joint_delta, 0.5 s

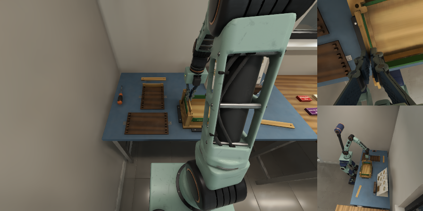R joints -12 22 -20 112 9 51 -13, 451 -40 169, -5 0 -100, 1 -100 0, 5. Torso joints 368. Base. Head 0 53. Camera -6 135 689, 61 0 -79, 0 -100 0

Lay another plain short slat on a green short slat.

R503509503504505486496495 B500500500
